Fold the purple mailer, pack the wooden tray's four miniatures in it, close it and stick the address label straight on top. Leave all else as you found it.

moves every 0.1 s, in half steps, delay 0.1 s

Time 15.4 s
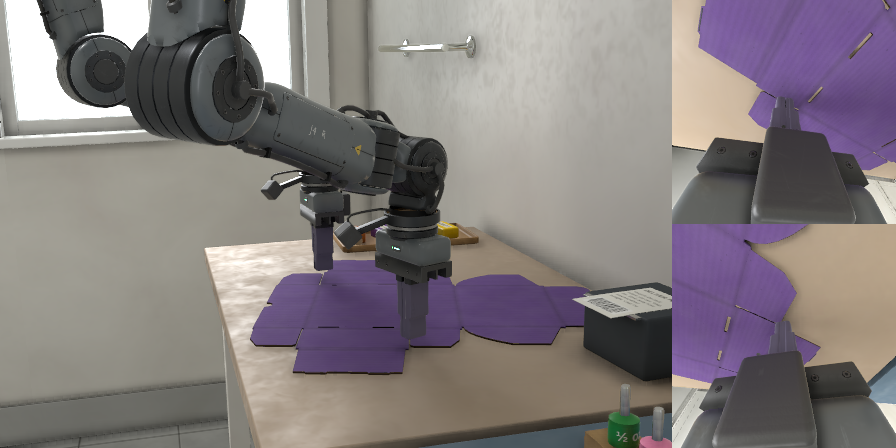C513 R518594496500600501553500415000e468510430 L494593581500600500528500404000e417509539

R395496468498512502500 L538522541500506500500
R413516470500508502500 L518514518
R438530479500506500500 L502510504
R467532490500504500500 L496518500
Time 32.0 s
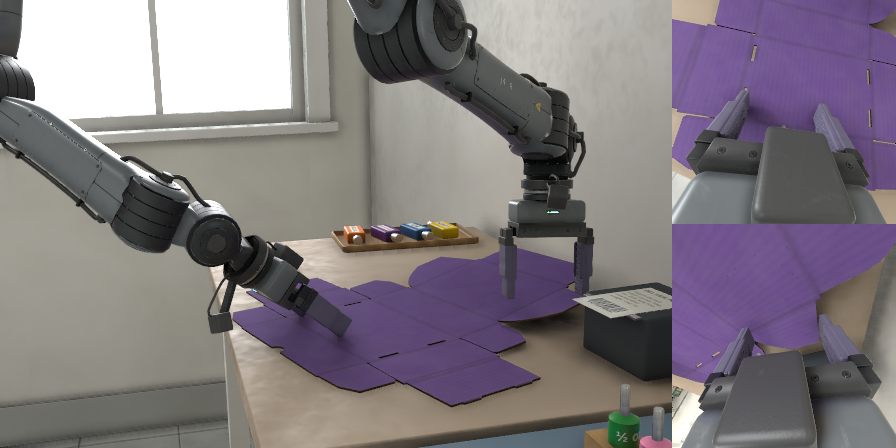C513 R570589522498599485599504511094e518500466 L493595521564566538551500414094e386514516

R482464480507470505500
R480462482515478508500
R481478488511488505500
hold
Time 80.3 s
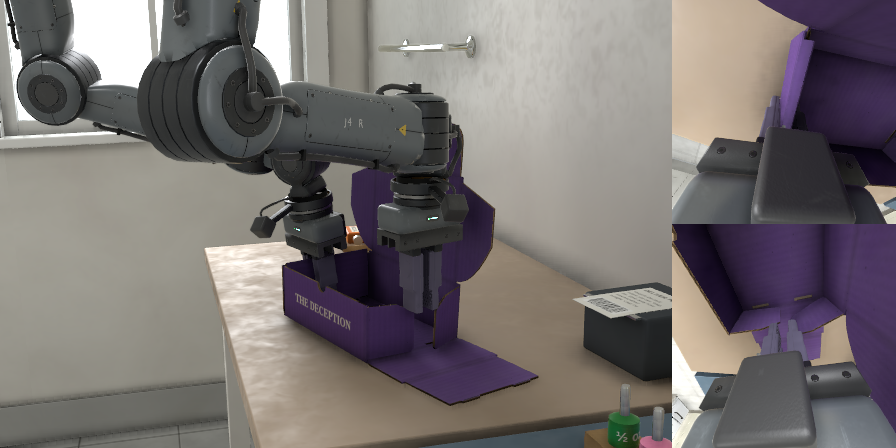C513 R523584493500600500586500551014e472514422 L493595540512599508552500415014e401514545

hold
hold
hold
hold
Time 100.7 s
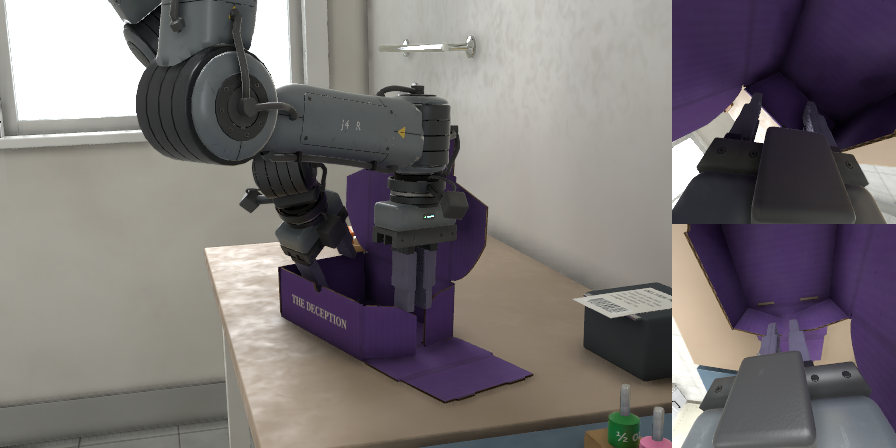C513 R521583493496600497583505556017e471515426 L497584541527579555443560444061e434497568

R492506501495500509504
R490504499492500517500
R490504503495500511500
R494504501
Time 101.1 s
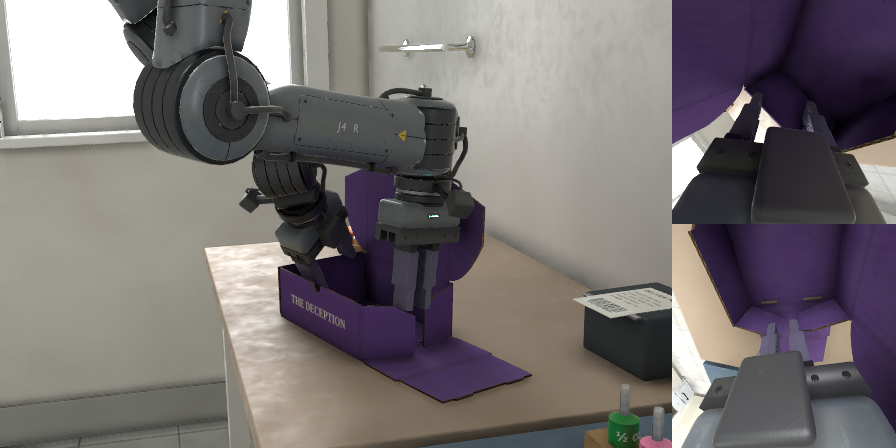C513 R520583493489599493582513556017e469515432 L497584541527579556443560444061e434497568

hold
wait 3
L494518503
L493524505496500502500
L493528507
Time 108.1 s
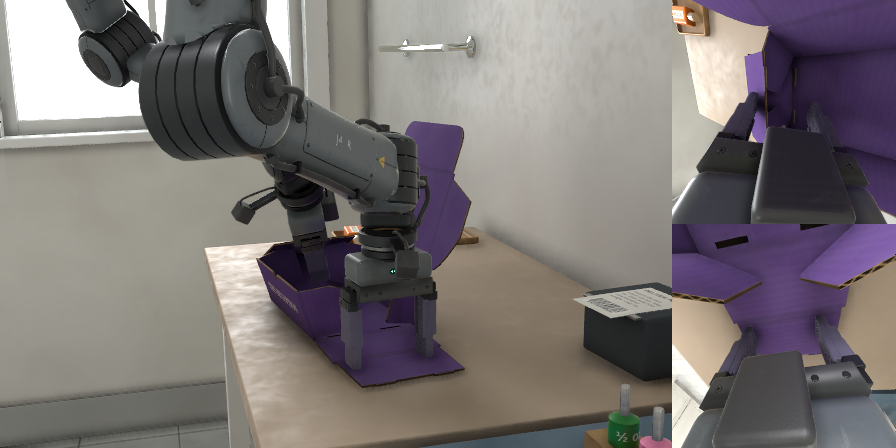C513 R513596486500600500594500535085e475512410 L491583556515585551505551414072e415501573

R499422542498518500500 L507526489483522508500
R491444561498520500500 L502526482
R483470573500516500460
R488494547500508500500
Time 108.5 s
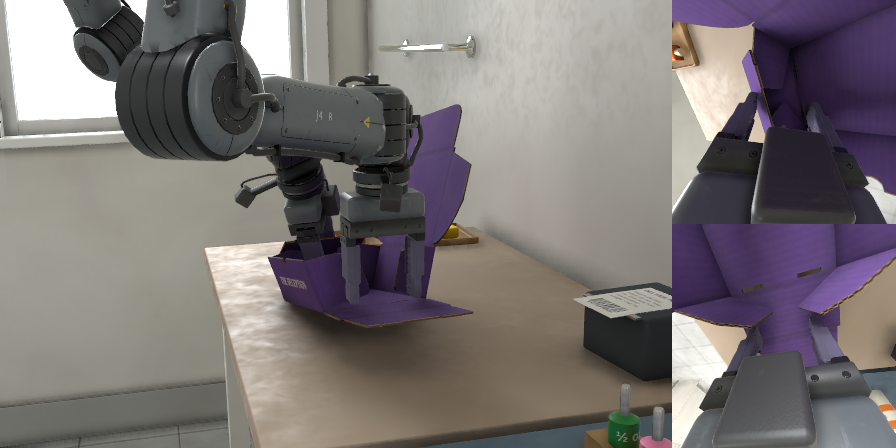C513 R512579497500600500597500522062e470513418 L493583558519589541487544411073e413499576

R497508512
R499508494
hold
hold
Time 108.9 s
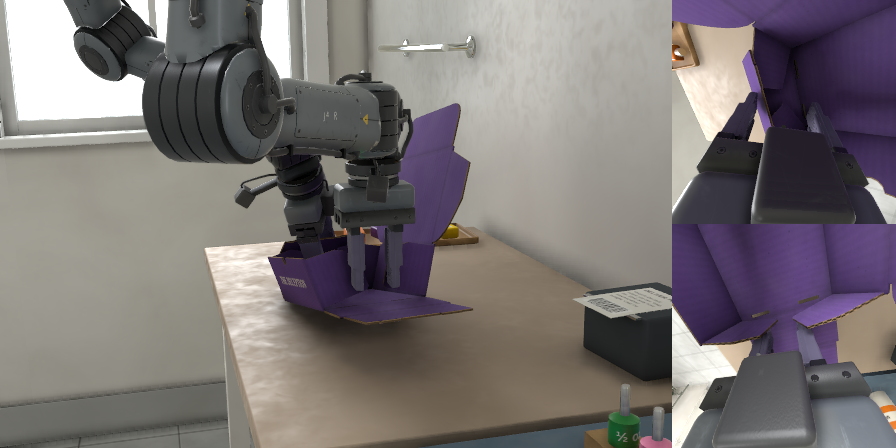C513 R510579504500600500598500519036e473514422 L493583558519589541487544411072e413499577

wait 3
R501500492
R501500490
hold
hold
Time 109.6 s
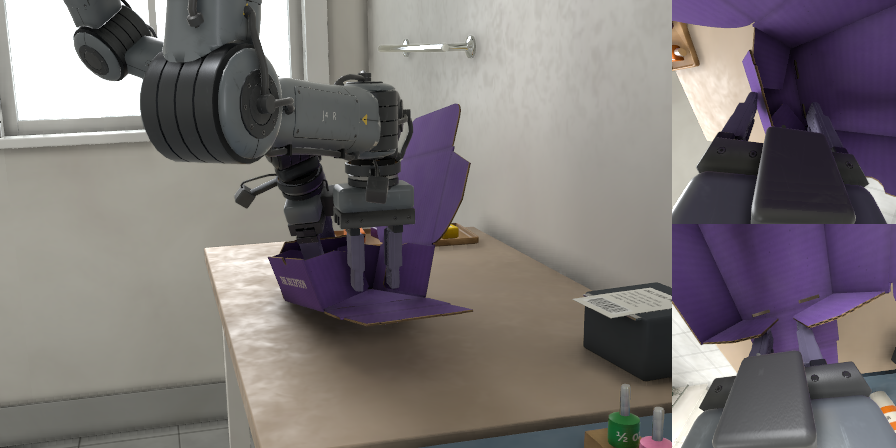C513 R510579503500600500598500519036e473514422 L493583558519589541487544411072e413499577

hold
R502488486500500500540 L499514488
R504472480500500500540 L499504494
R502462484498500500540 L500500500
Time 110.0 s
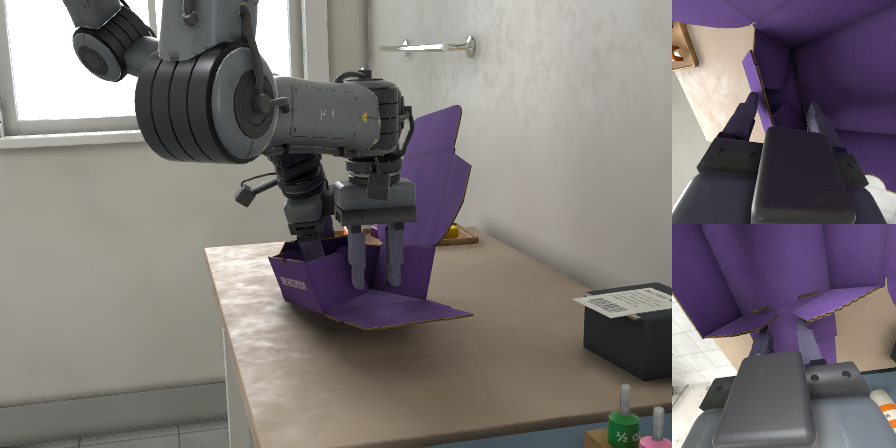C513 R510577502500600500598500519036e472514421 L493583558519590540486543411071e413499577

R501462494498500500540 L499494506
R498476498500498500540 L499488510
R494494499500498500526 L499484510
R490504499500498500500 L497482508500502500500
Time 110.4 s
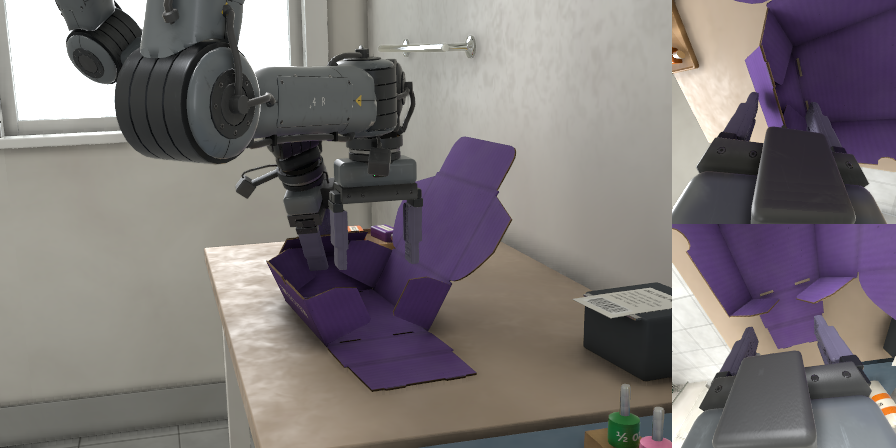C513 R510571500500600500598500520089e468514421 L492581560518591537483540410070e410500576

R492504499500496500500 L499480506498500500500
R492504499500496500500 L504476500484486498500
R492504499500496500500 L506474497470472495500
L505472495464466494500
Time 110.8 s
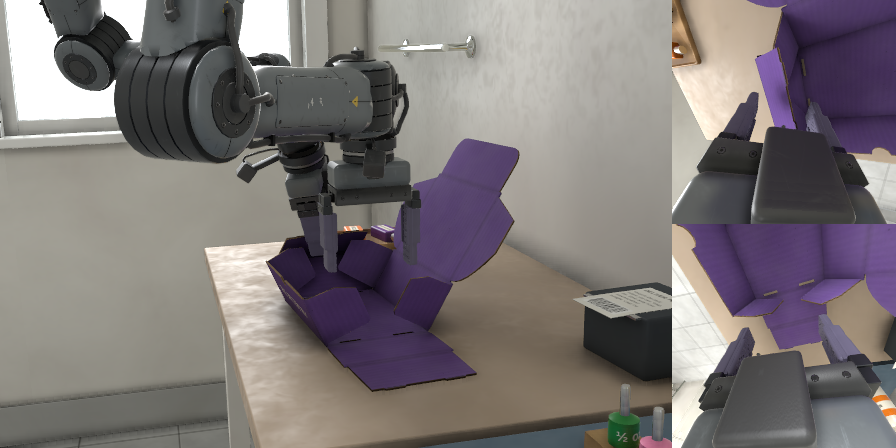C513 R508572500500600500597500522094e468513420 L493576561517594530491532406070e406502573

L502468500464466494500e497542407
L500468504472472497500e520532414
R500500500 L497470508480478502500e541524408
L501470506482480500500e555520378
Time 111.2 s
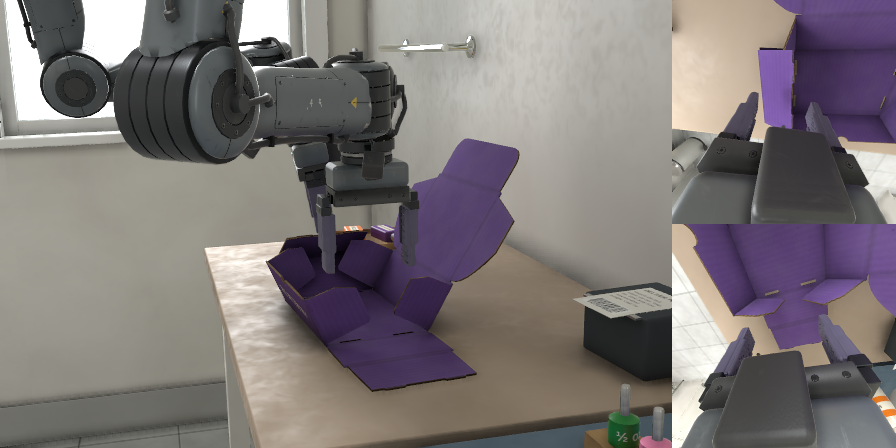C513 R508572500500600500597500523094e468513420 L493569560515598510513508401070e405512554

L498478502486482502500e554510367
L492492499492490503500e532502415
L496498502498498502500e509498477
hold
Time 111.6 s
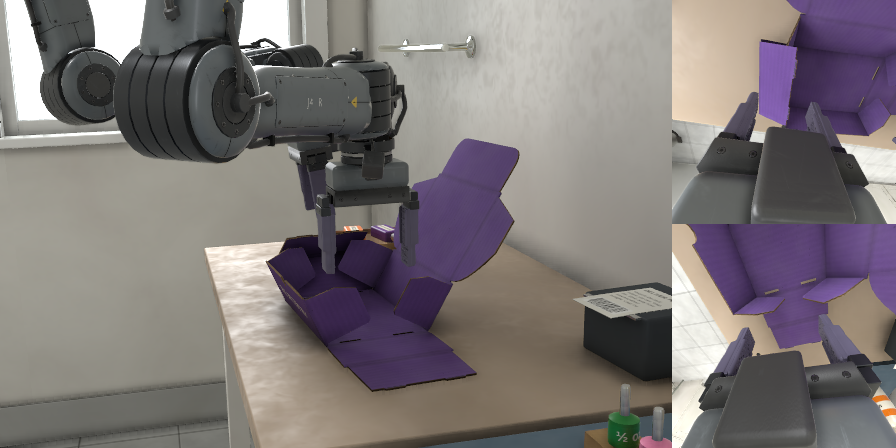C513 R508572499500600500597500523094e468513420 L492566560514599502523499403070e414514530

hold
hold
hold
R500500504 L502498500
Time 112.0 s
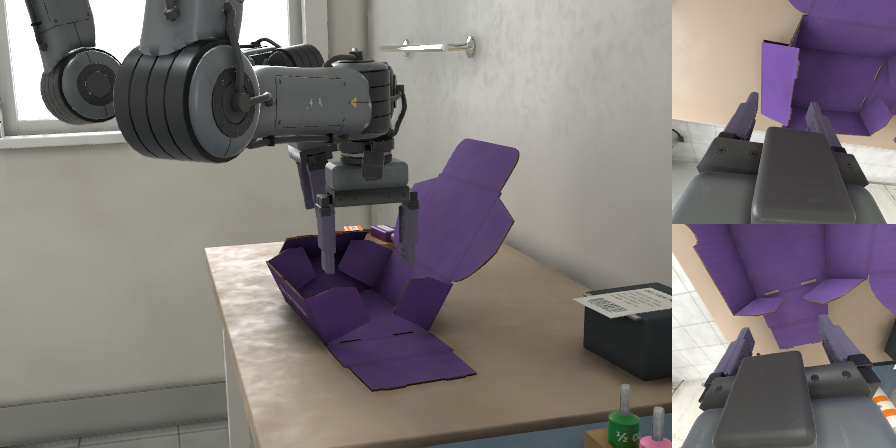C513 R508572500500600500597500523094e468513420 L492565561513599502523499403070e414514530

L504498500
R502500502
L502500500
hold
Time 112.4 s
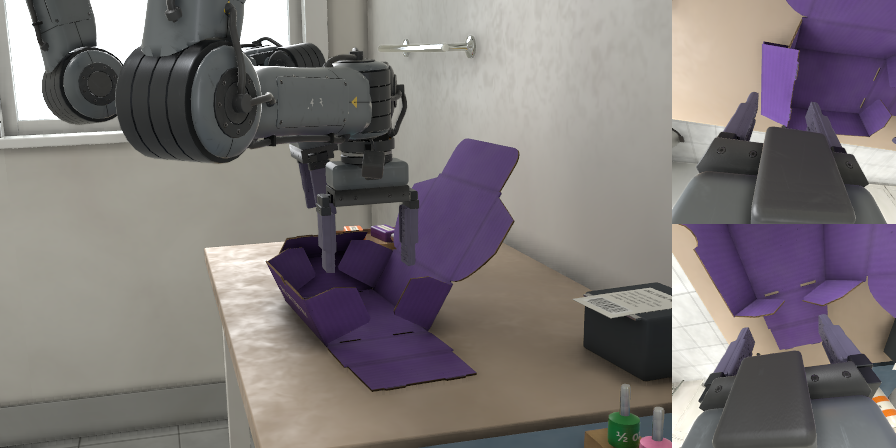C513 R508572500500600500597500523094e469513420 L492565561513599503523499403070e415514530

hold
R505508507500498500489 L491514523496498496480e479502524
R511514513500494500500 L484528548491494493500e463504540
R512514518500494500500 L481532562489494491500e466502532
R516514516500494500500 L484534552489496489500e473500521
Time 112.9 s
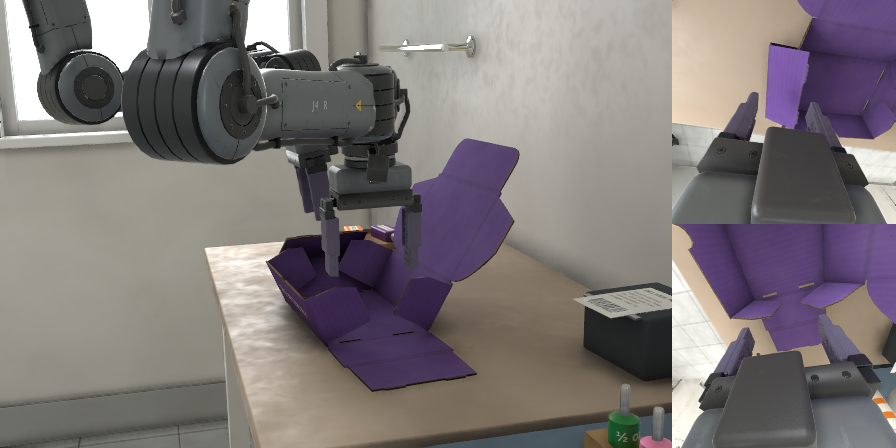C513 R509573502500600500597500525094e470514422 L491568566516599499525496403070e411515534

R517516512500494500500 L491542525487496488500e474500519
R514516514500494500500 L500544504487498490500
R507520507 L503532488491500493500
R502522502500498498486 L507518479495502495500
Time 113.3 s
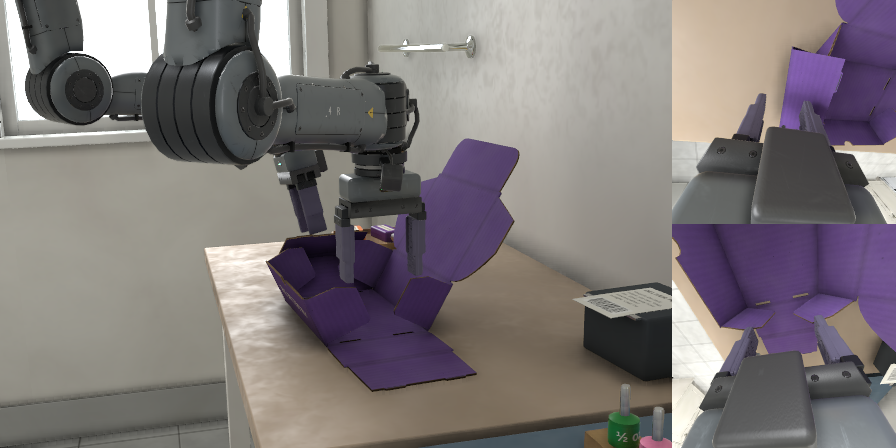C513 R512577505500600499596500529083e473515425 L489577573523597490527484405050e406515539

R498516498 L507508475492502497500
R498512498500500500485 L509502475488502497500
R496512498 L509500473488502497500
R496510498500500502483 L509498473488502497500
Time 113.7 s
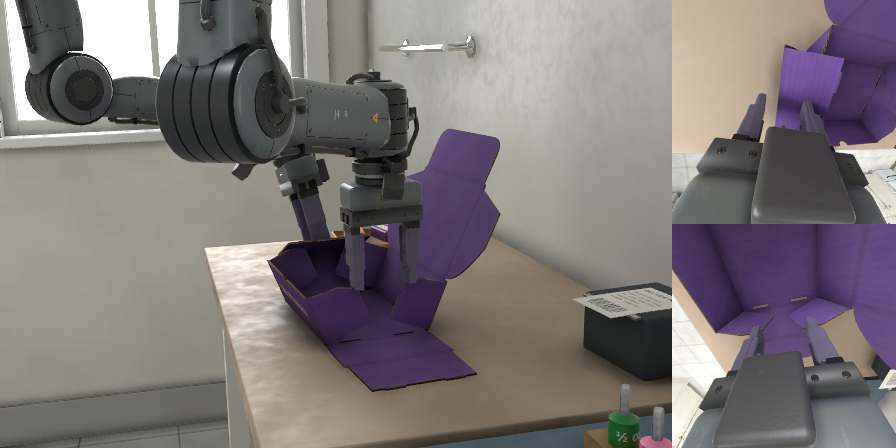C513 R513579505501600500595499530055e476515424 L491579568526595483525476406050e407515538

R494512497 L509500475488502499500
R494512497500500502482 L507500477490502501500
R494514497 L507502479492502501500
R494512497500500500492 L504504480494502501500
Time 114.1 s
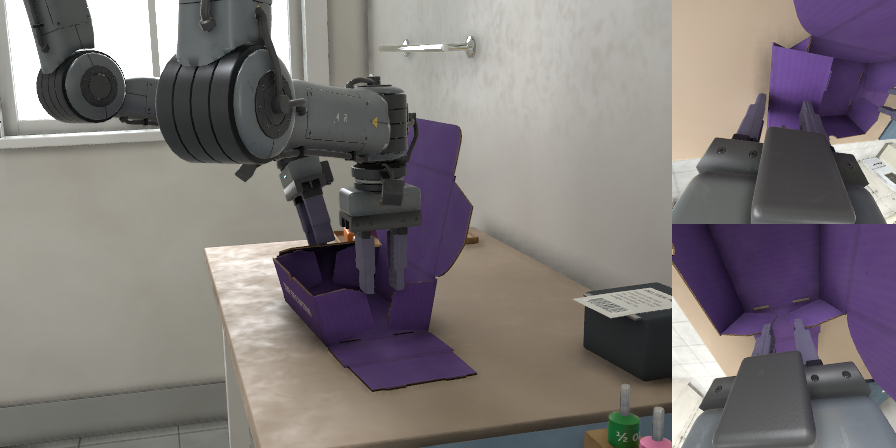C513 R512581505500600500595500530023e476515424 L493579563527593475523468408050e412514536

R494514497 L504504486
R495514495
R495516495
R493516495
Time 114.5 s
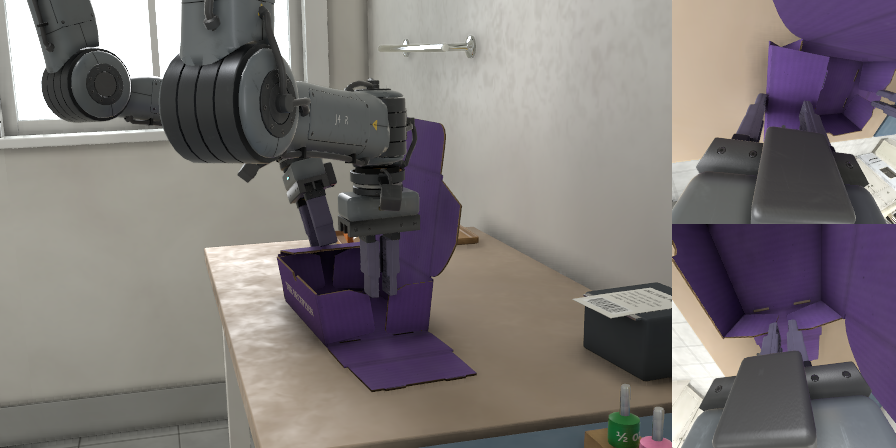C513 R512582505501600500595499530014e476515424 L493579560526592472522466409050e413514536

R493516495
hold
hold
R495516495500500502487 L500506484498500504500
L500510470497500508500
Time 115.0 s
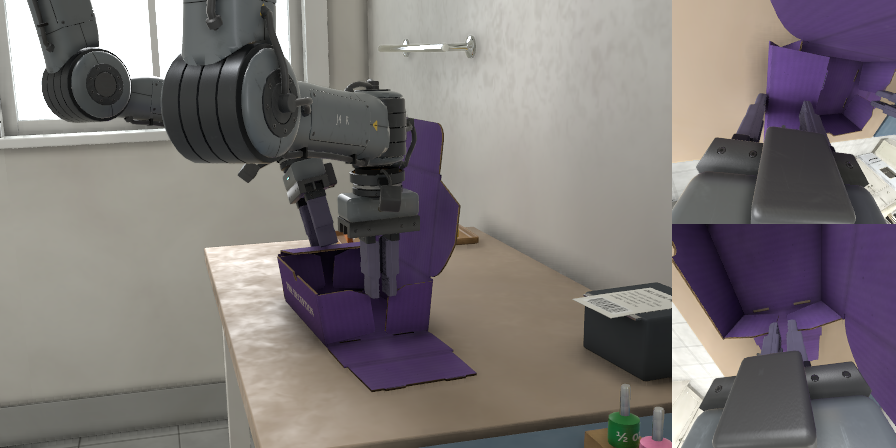C513 R512583505501600500595499530013e477515423 L493579560526593472523466409050e413514536

R495518495 L502512466501500506500
L505504478506498503500
R498508498 L504502482508498503500
R498508498 L504504482508500503500
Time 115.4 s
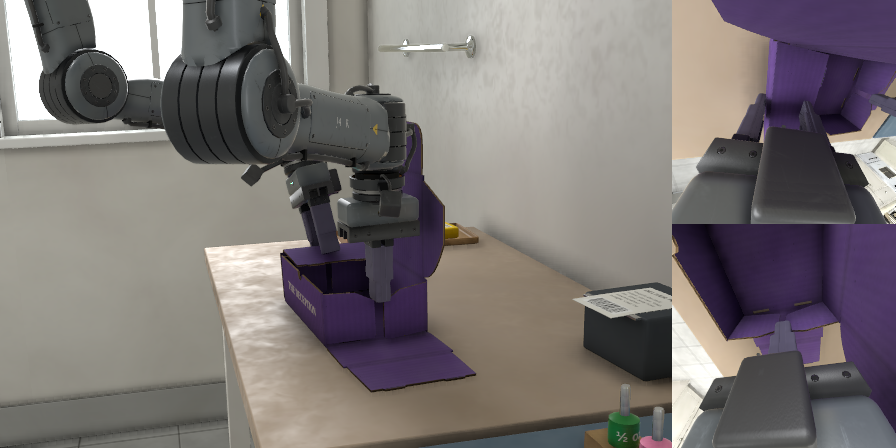C513 R512584505500600500595500530000e477515424 L494581555522594474525468408050e412514533

L501502488
L500500496502500500500
hold
hold
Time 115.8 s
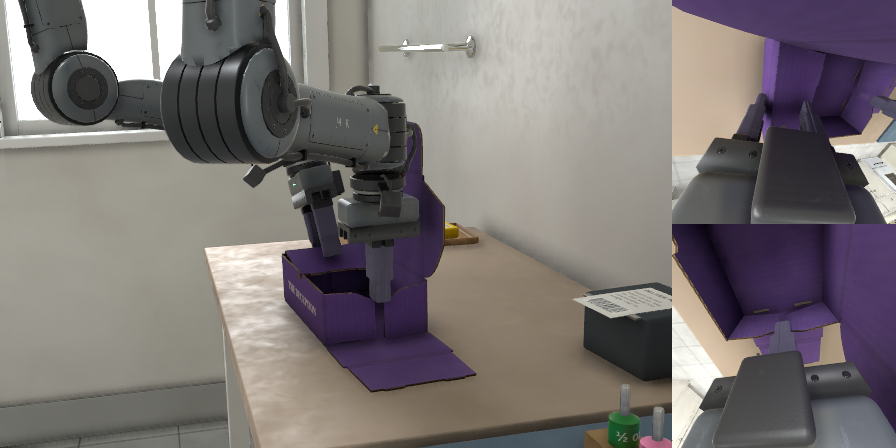C513 R512584505500600500595500530000e477515424 L495581552521595477525473407050e410515532

hold
hold
L498502500
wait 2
L498500498
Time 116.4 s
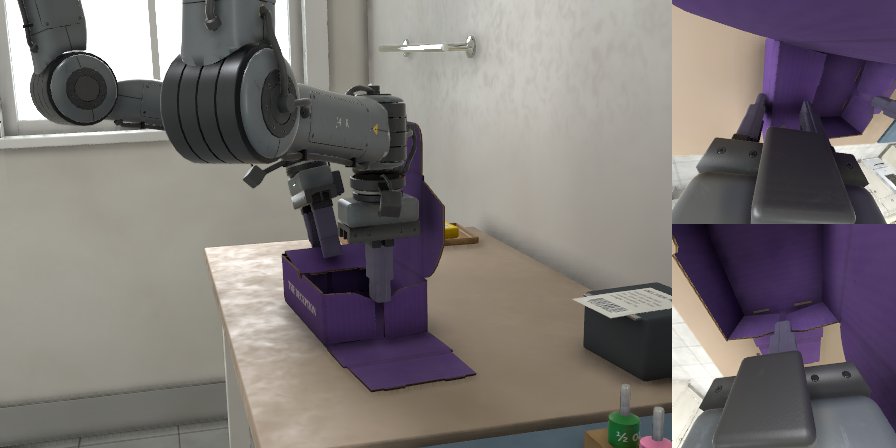C513 R512584505500600500595500530000e477515424 L495582552521595478525473407050e410515533

hold
hold
hold
L500514498519496506500
L500528496539494513500e444500548
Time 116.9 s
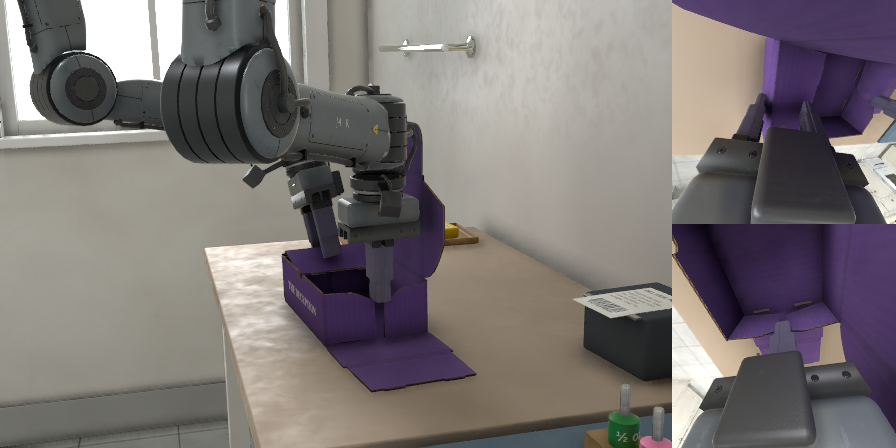C513 R512584505500600500595500530000e477515424 L495581552521595478525473407050e410515532

L497534494537496512500e459496556
L500530498527500507516
L507520509533530494500e479486572
L514510516544564485500e471476593
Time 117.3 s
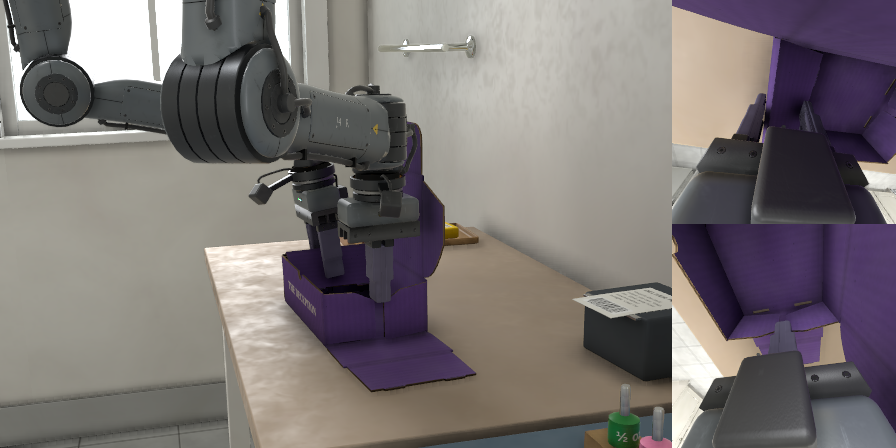C513 R512584505500600500595500530000e477515424 L495588552513599503529499404050e402514544

R496508500 L516500516549578492500e496468600
L518492514548576504500e531462596
L514488518543562509500
L508490517537546508500
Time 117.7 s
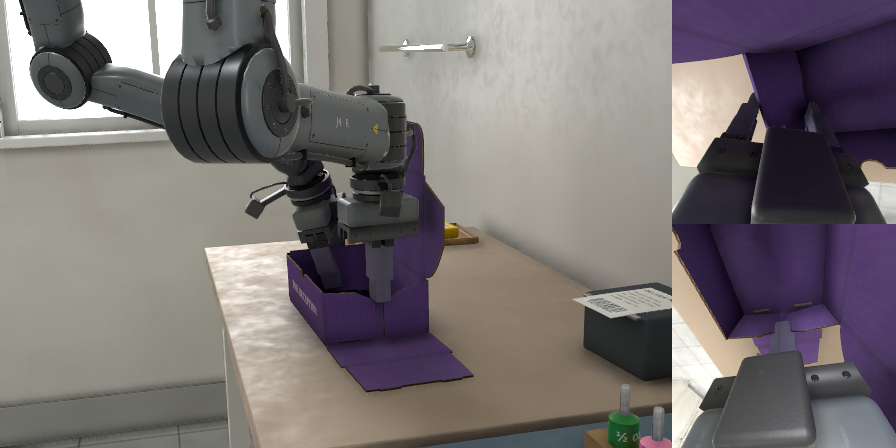C513 R512584505500600500595500530000e477515424 L498588555526593526478532408066e402507564

L503494508524526505500
hold
hold
hold
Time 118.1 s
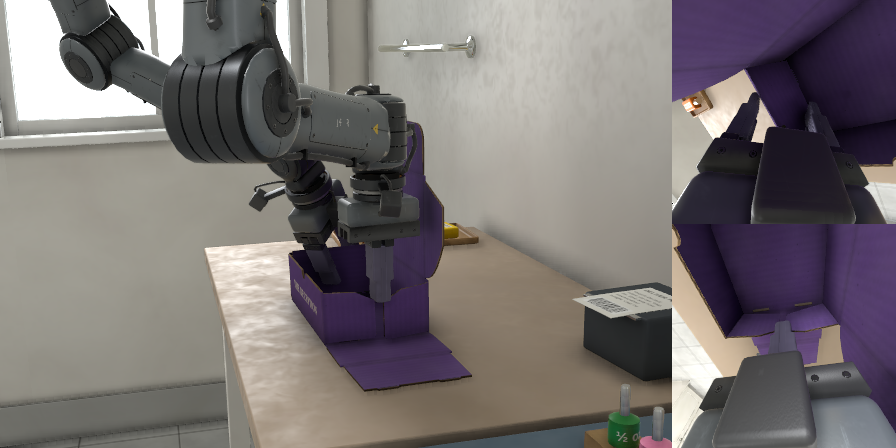C513 R512584505500600500595500530000e477515424 L500587558529588537458547423066e408502573

hold
L498500502502508498500
L498498504504518496500
L497496506509520495500
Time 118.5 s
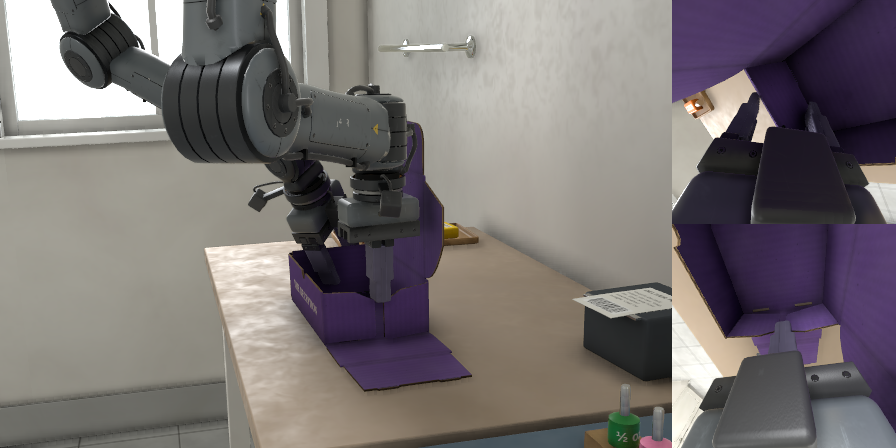C513 R512584505500600500595500530000e477515424 L500587558532587537455548425066e408502574

L498498504511518493500
L498498504506512497500
hold
hold
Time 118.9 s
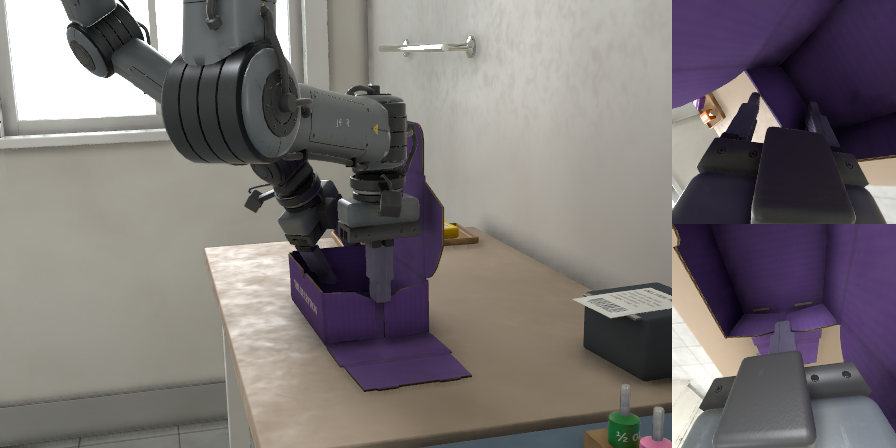C513 R512584505500600500595500530000e477515424 L499586558539584537449553433066e409498580

hold
L498500502504504500500
L498500502508510499500
hold
hold
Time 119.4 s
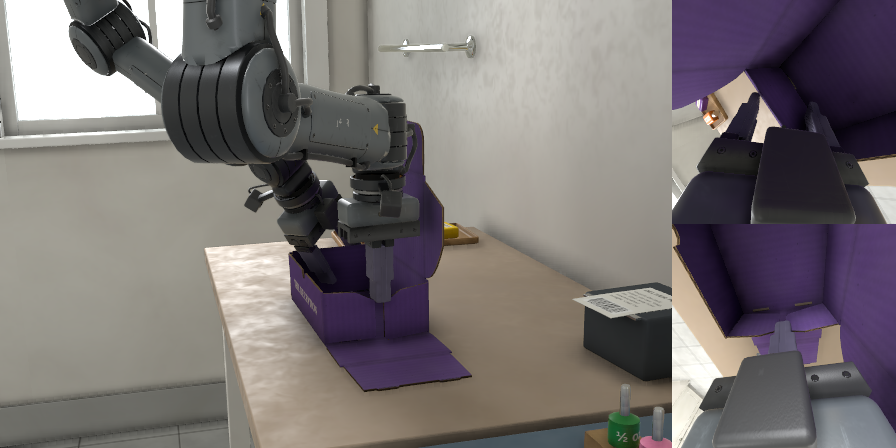C513 R512584505500600500595500530000e477515424 L499586559541583538447555436067e410497581

hold
L498500502504506502500
L498500502504508502500
hold
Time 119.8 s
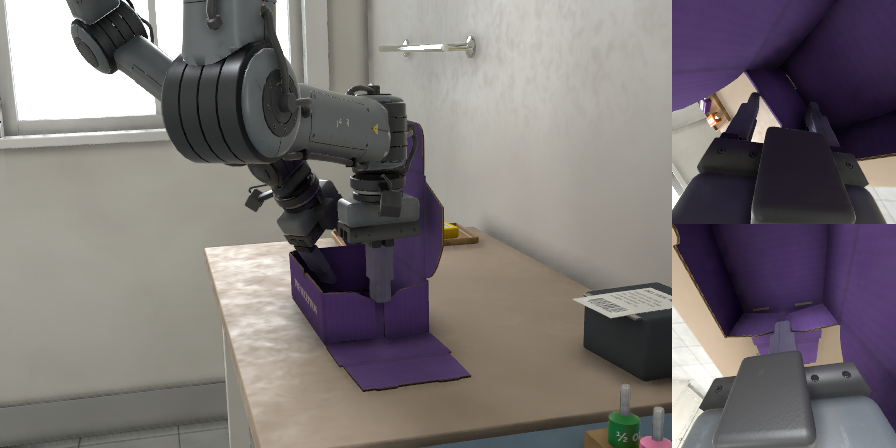C513 R512584505500600500595500530000e477515424 L500586559541583538446556437067e411496581

hold
L496500500504502496500
L496498500505500491500
L498496498505502491500
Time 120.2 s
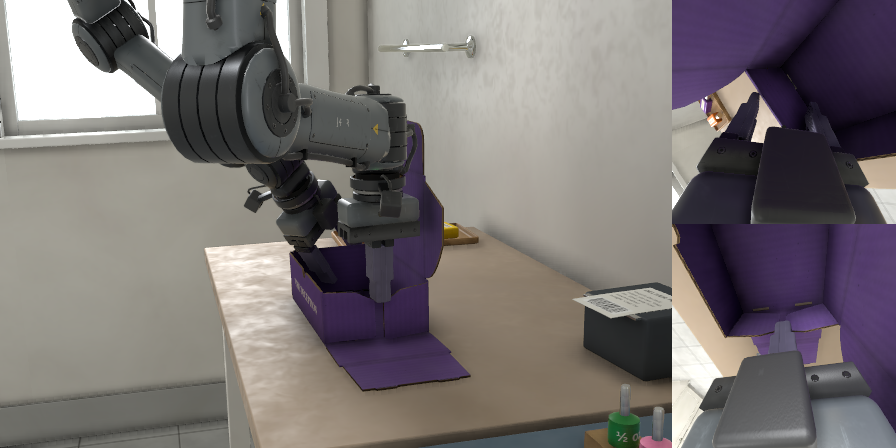C513 R512584505500600500595500530000e477515424 L500585559543582539448557437067e411496582

L498496498507506493500
L498496498505506495500
hold
hold
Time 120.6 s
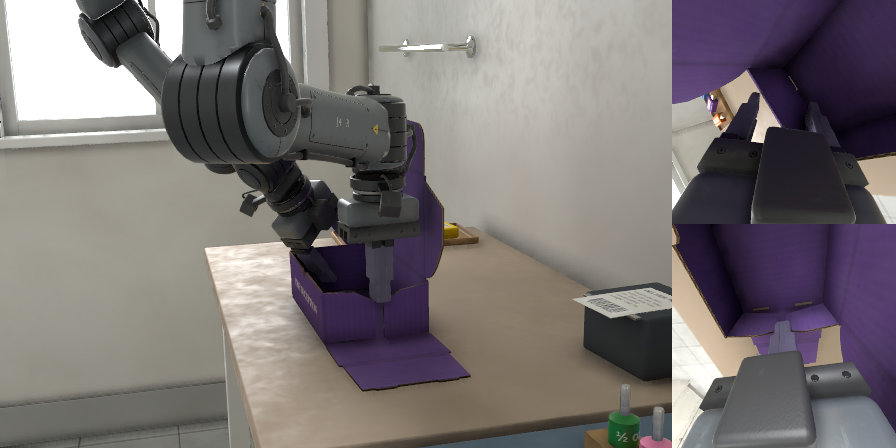C513 R512584505500600500595500530000e477515424 L499585558548578540450562439066e413494583

hold
L500500498504504498500
L500502498507506495500
L500502496508510499500
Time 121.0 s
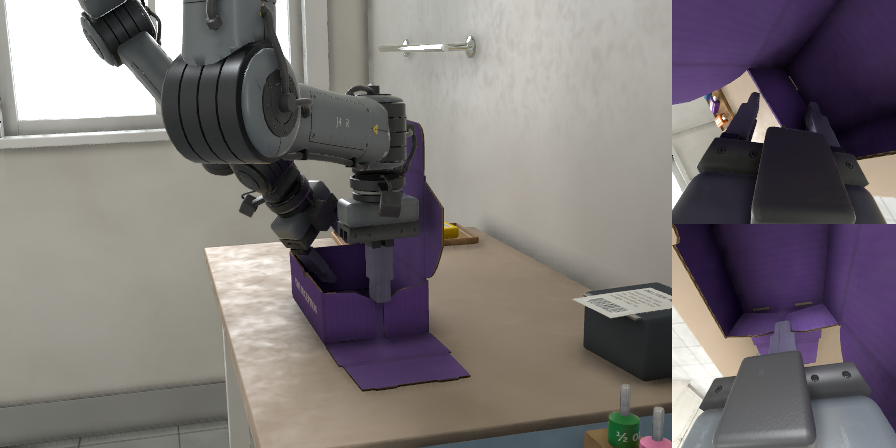C513 R512584505500600500595500530000e477515423 L499585558550577541450563441067e414494584

L500502496507512505500
L498504496505508507500
L498506498503506506500
hold
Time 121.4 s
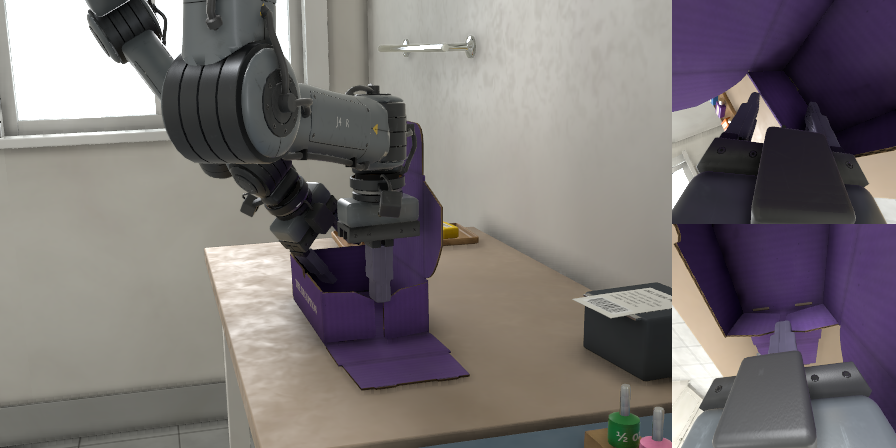C513 R512584505500600500595500530000e477515424 L500585558551576541446565447067e416493584

hold
L498508500502504504500
L498510500501504506500
L498514502501504506500
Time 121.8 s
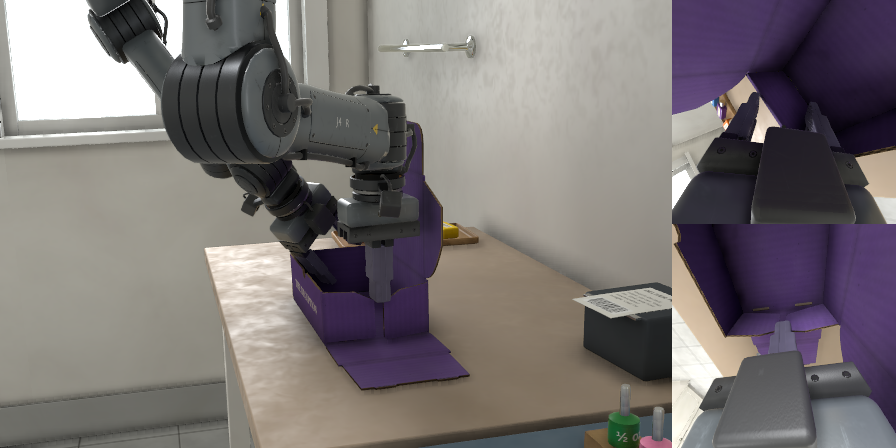C513 R512584505500600500595500530000e477515424 L500585558551576541444565448067e417493584

L500518502501504508500
L500520504499504510500
L498524504499502512500
hold
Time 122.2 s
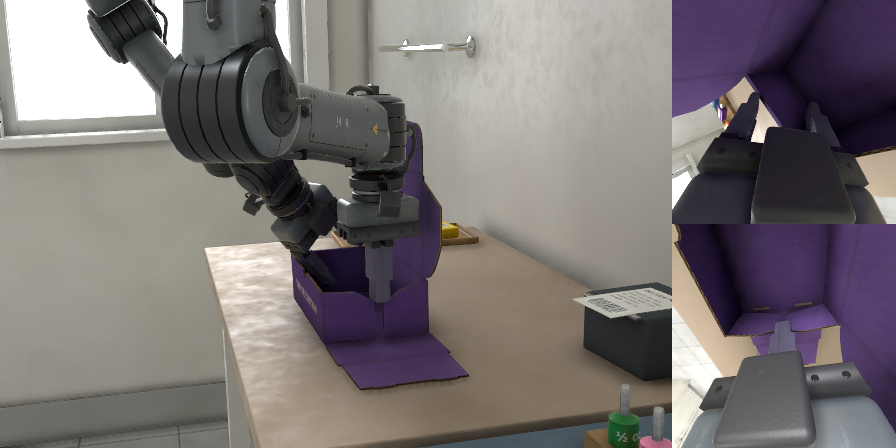C513 R511584505500600500595500530000e477514424 L500585558550577540443564449068e417493584

hold
L498524504497502510500
hold
L500528504497502512500
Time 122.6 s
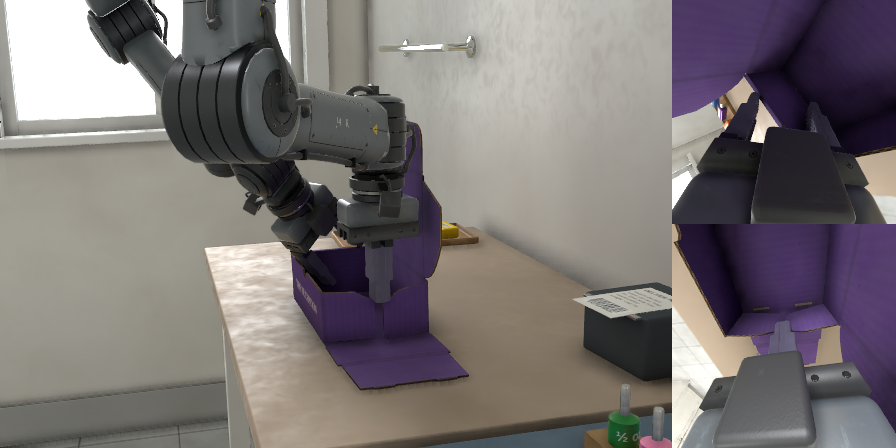C513 R511584505500600500595500530000e477514424 L500585558550577541442564449068e417493583

L499530506
L499532506497502512500
hold
hold
